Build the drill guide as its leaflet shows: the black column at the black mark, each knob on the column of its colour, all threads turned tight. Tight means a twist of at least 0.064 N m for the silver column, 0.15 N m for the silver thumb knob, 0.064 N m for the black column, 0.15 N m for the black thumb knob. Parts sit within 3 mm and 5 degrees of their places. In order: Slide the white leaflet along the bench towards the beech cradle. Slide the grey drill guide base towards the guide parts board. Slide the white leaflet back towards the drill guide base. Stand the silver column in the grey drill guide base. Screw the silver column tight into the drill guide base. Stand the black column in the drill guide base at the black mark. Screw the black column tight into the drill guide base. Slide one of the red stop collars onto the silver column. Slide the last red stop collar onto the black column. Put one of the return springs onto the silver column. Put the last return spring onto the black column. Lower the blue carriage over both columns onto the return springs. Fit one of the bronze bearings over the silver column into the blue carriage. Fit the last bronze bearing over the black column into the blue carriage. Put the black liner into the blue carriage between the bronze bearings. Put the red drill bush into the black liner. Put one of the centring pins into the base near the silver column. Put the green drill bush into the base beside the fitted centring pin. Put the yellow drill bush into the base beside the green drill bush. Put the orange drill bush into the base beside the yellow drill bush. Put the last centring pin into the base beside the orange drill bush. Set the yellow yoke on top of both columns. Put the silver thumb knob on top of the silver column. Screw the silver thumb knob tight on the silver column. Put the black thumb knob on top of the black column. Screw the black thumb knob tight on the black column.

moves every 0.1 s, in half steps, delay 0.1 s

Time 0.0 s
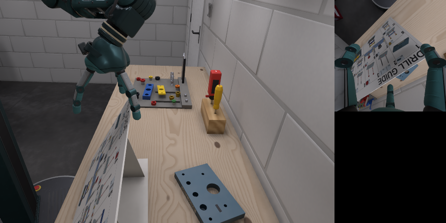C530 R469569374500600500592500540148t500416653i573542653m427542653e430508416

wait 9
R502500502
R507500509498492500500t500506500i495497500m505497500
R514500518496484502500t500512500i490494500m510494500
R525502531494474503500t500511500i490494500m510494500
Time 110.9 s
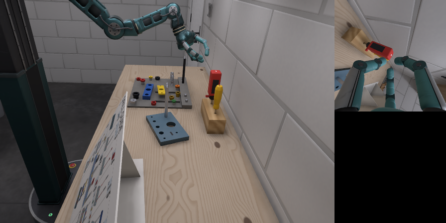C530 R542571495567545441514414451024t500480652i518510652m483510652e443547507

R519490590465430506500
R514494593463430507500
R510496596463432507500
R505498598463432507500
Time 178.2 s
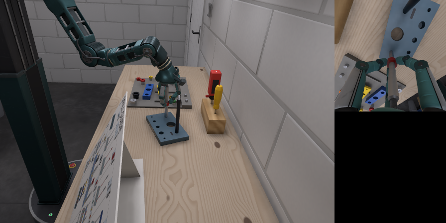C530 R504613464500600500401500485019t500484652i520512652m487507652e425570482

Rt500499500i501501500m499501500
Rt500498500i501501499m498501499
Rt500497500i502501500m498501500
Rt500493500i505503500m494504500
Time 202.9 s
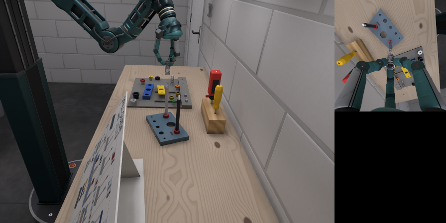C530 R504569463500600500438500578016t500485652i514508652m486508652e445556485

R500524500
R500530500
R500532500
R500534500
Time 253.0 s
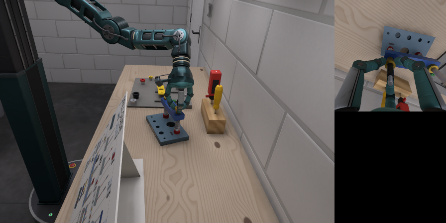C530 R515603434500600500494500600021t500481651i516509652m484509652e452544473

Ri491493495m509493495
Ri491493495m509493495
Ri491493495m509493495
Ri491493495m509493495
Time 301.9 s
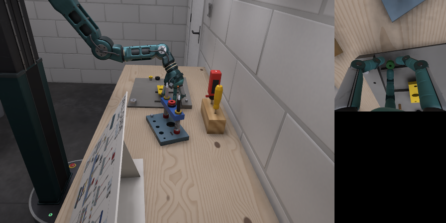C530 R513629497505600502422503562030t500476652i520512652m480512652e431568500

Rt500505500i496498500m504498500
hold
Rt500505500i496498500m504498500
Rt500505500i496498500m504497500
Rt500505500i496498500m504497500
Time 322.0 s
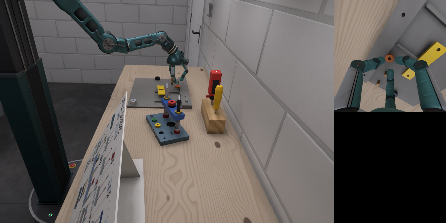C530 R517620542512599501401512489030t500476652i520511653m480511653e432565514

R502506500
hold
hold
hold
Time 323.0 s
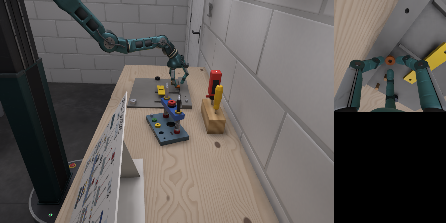C530 R518626543512599501401512489035t500474652i522513653m478513653e433564516

R500516500
hold
hold
Rt500503500i497498500m503498500
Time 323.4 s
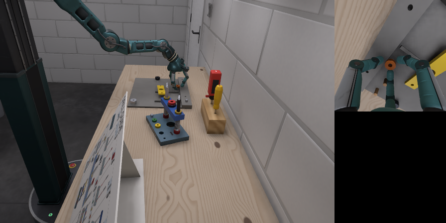C530 R518629543512599501401512489036t500474652i523513653m477513653e434563516

Rt500505500i495497500m505497500
hold
Rt500505500i495497500m505497500
Rt500505500i495497500m505497500
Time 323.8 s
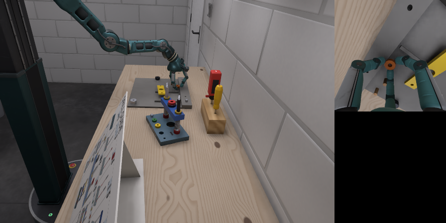C530 R518629543512599501401512489026t500478652i518511653m482511653e434563516

Rt500505500i495497500m505497500
Rt500502499i497498498m504498498
Rt500506497i492495495m509495495
R500502500t500510495i487492492m514492492
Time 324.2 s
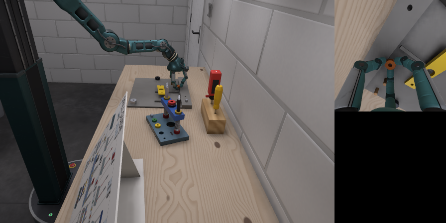C530 R518629543512599501401512489023t500480653i517510653m483510654e434563516

Rt500511495i486492492m514492492
R500496500
R500484498
R499468494500502498500
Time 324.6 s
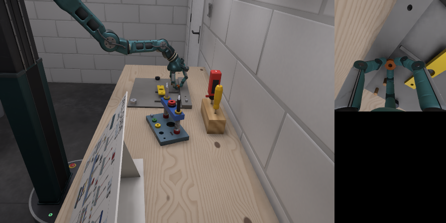C530 R518627543512599501401512489021t500481652i516509652m484509652e433564515

R491450478500508498500
R478438458501518498500
R465442430501530498500
R453452406501540498500
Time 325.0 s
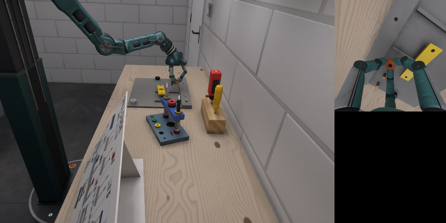C530 R515617537514599501401514498021t500481652i516509652m484509652e429567513

R449458397501544498500
R446458396499546496500
R448458395499548496500
R448458395500546498500
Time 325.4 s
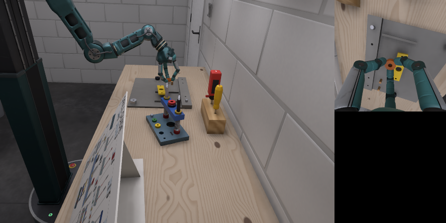C530 R504608514517599497406517530021t500481652i516509652m484509652e419574506

R448458395500546498500
R448460395500546498500
R450460395500546498500
R454462392500544498500
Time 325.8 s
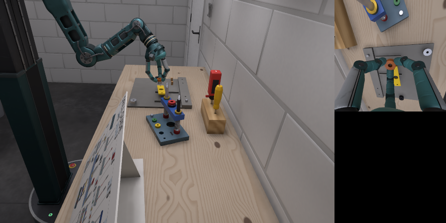C530 R492597489518598492425519563021t500481652i516509652m484509652e412577499

R466470385500534498500
R480480379500524500500
R500496379499510504500
R521510380499498506500
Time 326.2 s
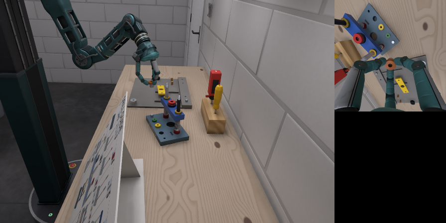C530 R487593467516598489438519576021t500481652i516509652m484509652e412577493

R536522384500486508500
R546534390500478508500
R547556403499476506500
R540574418499480504500
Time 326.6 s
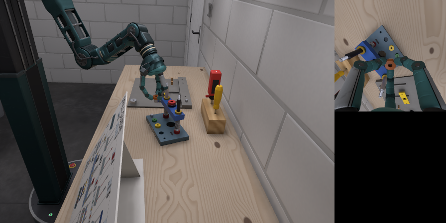C530 R495599443511599492428514569021t500481652i516509652m484509652e419574483

R526586446499486502500
R516588474498492500500
R506572492
R502548500
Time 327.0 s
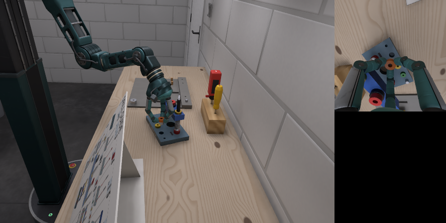C530 R499617432509599493422511562021t500481652i516509652m484509652e422571477

R500524502
hold
hold
hold
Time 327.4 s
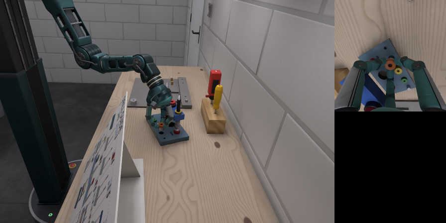C530 R500622432509599492422512562021t500481652i516509652m484509652e421571477

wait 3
R500502500
R500508500
R500510500
R499510502500498500500
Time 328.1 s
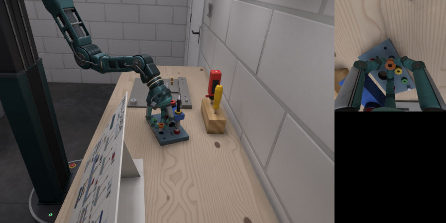C530 R500623432509599492422512562021t500481652i516509652m484509652e421571477

R500510502
R500510500
R500508500
R500510500
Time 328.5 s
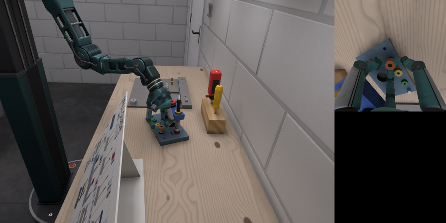C530 R500625433510599492422512561021t500481652i516509652m484509652e421572477

R500510500
R500510500
R500510500
R500510500
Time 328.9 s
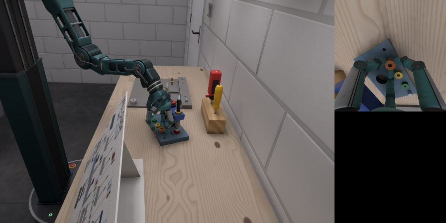C530 R500628433510599492422512561021t500481652i516509652m484509652e421571477

R500506500
hold
hold
hold
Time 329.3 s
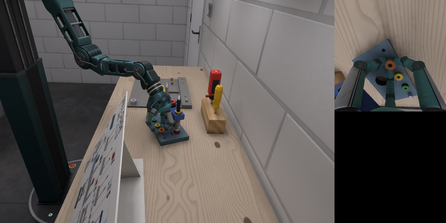C530 R500629433510599492422512561021t500481652i516509652m484509652e421571477

Rt500508496i490494495m510494495
Rt500503499i497498499m504498499
Rt500499500i501500500m499500500
Rt500499500m499501500
Rt500498500i501501500m498501500
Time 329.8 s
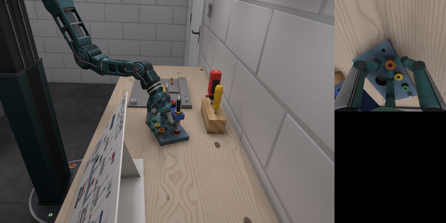C530 R500629433510599492422512561023t500480652i517510653m484509653e421571477

Rt500498500i502501500m498501500
Rt500497500i503502500m497502500
Ri504502500m496502500
Rt500499500m496502500
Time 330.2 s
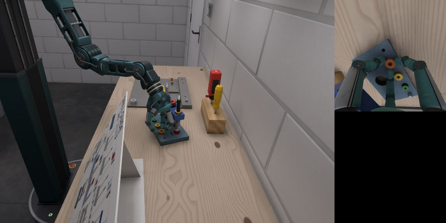C530 R500629433510599492422512561028t500477653i519511652m482510652e421571477

Ri503502500
R500498500
R500484500m498501501
R500462500
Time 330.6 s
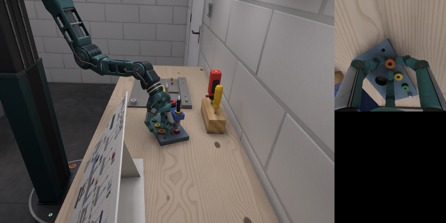C530 R499629433510599492422512561032t500476653i521512652m479512652e421572477

R500430502i499500500
R502404508500502498500m501500500
R507388521499502496500
R509382539497504495500
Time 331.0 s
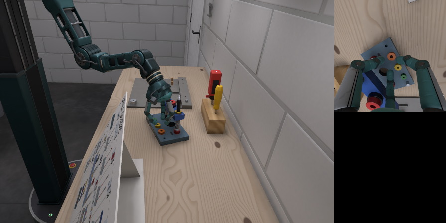C530 R500615433510599492422513562033t500476653i522513652m478513653e421571477

R514388560494506493500
R518398578494508491500
R524410591493508489500
R528424600493506489500
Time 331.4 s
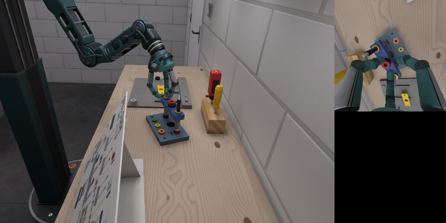C530 R503589447517598487427522564032t500476653i521512652m479512653e427570484

R535446611496498493500
R544474615501488498500
R551510611507476504500
R555540602511468510500
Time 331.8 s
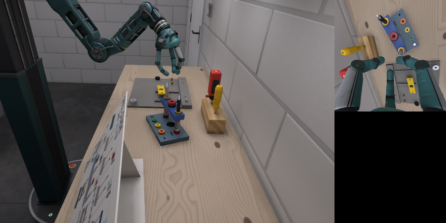C530 R511579471522597486425526561032t500476653i521512652m479512653e433567494

R555564592515462513500
R554580582517458512500
R548596571517462512500
R541604558515468511500
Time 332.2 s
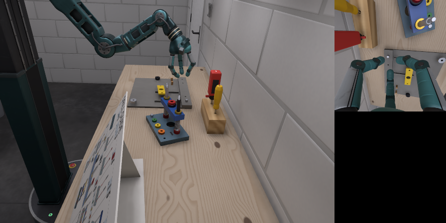C530 R523594491514599501409512539032t500476653i521512652m479512653e438563496

R529608543510478506500
R519602526507486503500
R509578512
R502552501501496498500
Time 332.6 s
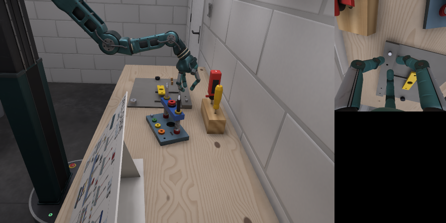C530 R528616500507599509403504526032t500476653i521512652m479512653e441560497

R500526498
hold
hold
hold
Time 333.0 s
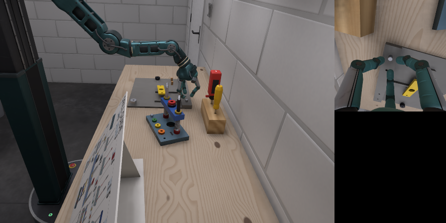C530 R528621500508599509403505524032t500476653i521512652m479512653e441561497

hold
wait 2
R502518501t500504500i497498501m504498500
R505534505500502502500
R503536505t500501500i499499500m501499500
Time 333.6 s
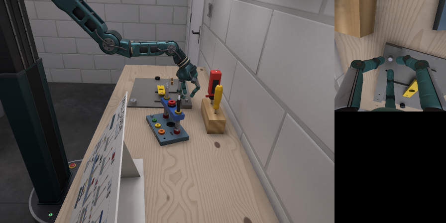C530 R528624500508599509403505525029t500478653i520512653m480511653e442559497

R500528502t500504499i495497498m505497498
R500516500t500501500i498499500m501499500
hold
hold
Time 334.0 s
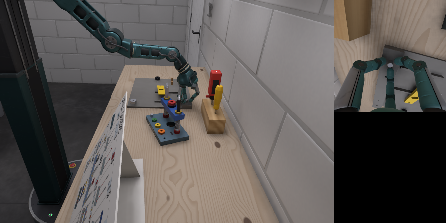C530 R529628500507599509403504525021t500481652i516509652m484509652e443559497

hold
Ri502501501
hold
Rt500505500i496498501m505497500
Ri496498500
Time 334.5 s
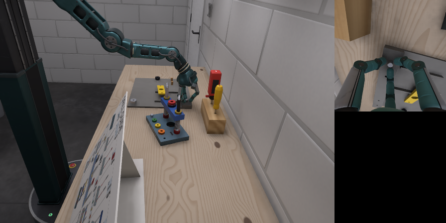C530 R529628500507599509403505525022t500481652i516509652m483510653e443559497

Rt500505500i496498500m505497500
Rt500505500i495497500m505497500
Rt500505500m505497500
Rt500502499i498499499m503498498
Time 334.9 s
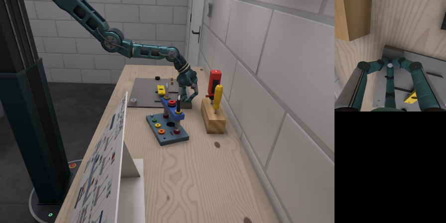C530 R529628500507599509403505525011t500486653i512507653m488507654e443559497

Rt500506496i493496495m508495494
Rt500510494i488493492m513492491
R500496500i487493492m514492491
R500482500m513492492
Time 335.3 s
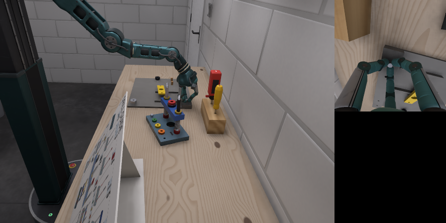C530 R529628500507599509403504525009t500487652i511506652m489506652e443559497

R500464498
R498446492501502498500
R488432474501504498500
R475424448502510500500
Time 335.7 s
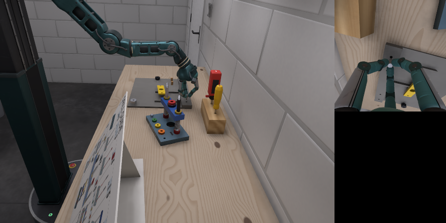C530 R528619499508599510404506526009t500487652i511506652m489506652e441560497

R467420430502514500500
R463420420502516500500
R462420417502516500500
R462418417502516500500
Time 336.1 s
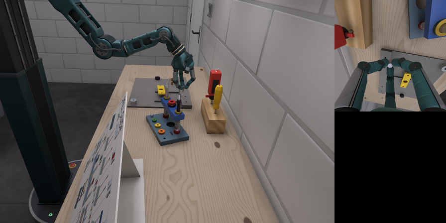C530 R521602484511599510407507536009t500487652i511506652m489506652e436565491

R461420415502516500500
R462424410502518500500
R463440404502520500500
R464460393500522502500
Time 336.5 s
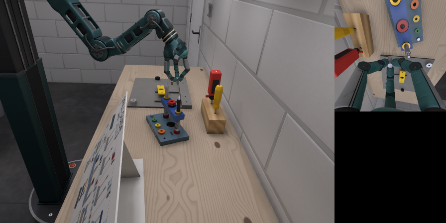C530 R512584463514598510414507550009t500487652i511506652m489506652e435564481

R467488387499522502500
R473516385499522504500
R477540393497520505500
R481560402497518505500
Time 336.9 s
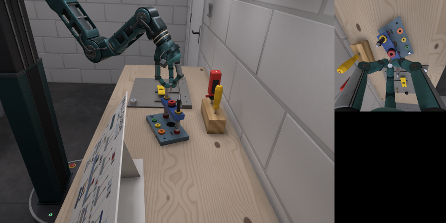C530 R506585441514599508422506562009t500487652i511506652m489506652e434563473

R484584417497516505500
R490600439497512503500
R493606463496508501500
R496602484
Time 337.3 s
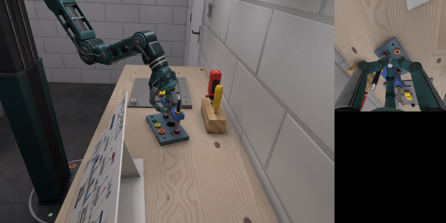C530 R503606424511599506429504570009t500487652i511506652m489506652e429564467

R498586499
R500560502
R502534501
R500514502
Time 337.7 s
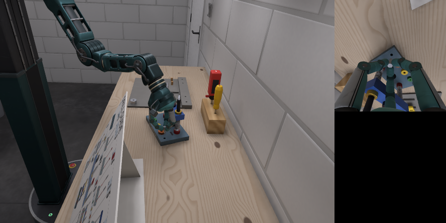C530 R503620424511599505429504570009t500487652i511506652m489506652e428565468

hold
hold
hold
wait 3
R500502500
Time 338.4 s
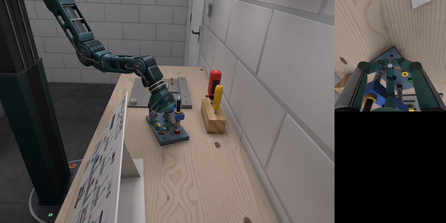C530 R503621424512599505429505570009t500487652i511506652m489506652e428565468

R500506500499500502500
R500510498
R500510500499500502500
R500510500
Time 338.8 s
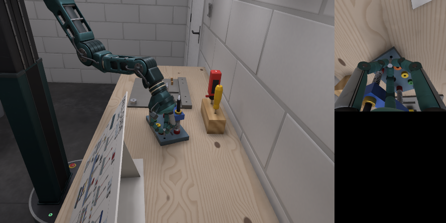C530 R503623424510599504429504570009t500487652i511506652m489506652e428565468

R500510500
R500510500
R500510500
R500510500
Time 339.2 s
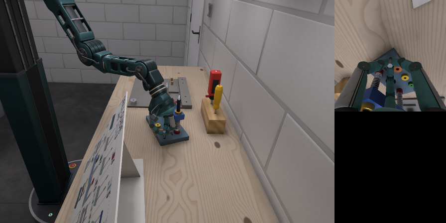C530 R503625424510599504429504570009t500487652i511506652m489506652e428565468

R500510500
R500510500t500510495m512493493
R500510500
R500506500
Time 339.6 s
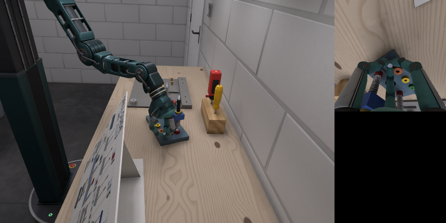C530 R503627424510599504429504570009t500487652i511506652m489506652e428564468

hold
hold
Rt500505498i494496497m506496497
R500500500t500500501i499500500m501500500
Rt500499500i501500500m499500500
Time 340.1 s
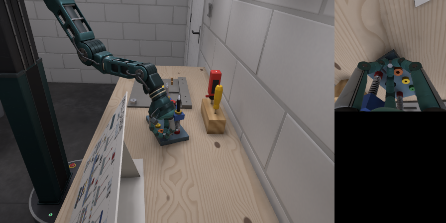C530 R503627424510599504429504570010t500487653i511507652m489507652e428564468

Rt500499500i501501500m499501500
Rt500498499i502501499m498501499
Rt500498499
hold
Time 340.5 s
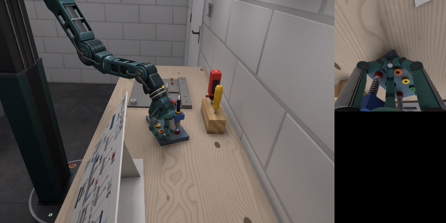C530 R503627424510599504429504570014t500484652i513508652m487508652e429564468

Rt500498500i501501500m498501500
R500490500i502501501
R500474500
R498448500
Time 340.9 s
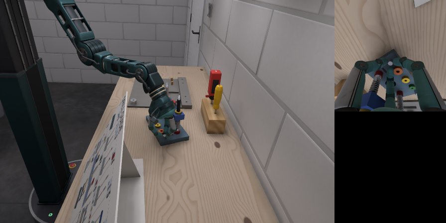C530 R503625423510599504429505570018t500483652i515509652m485509652e428565468

R497420503
R490396509
R481382515500498502500
R481404515
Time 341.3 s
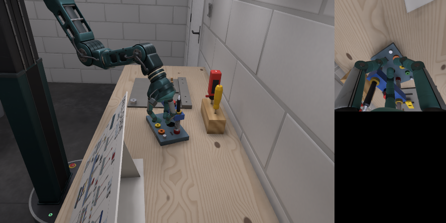C530 R501607425510599503429505570018t500483652i515509652m485509652e428565469

R490454509
R499490502
hold
hold
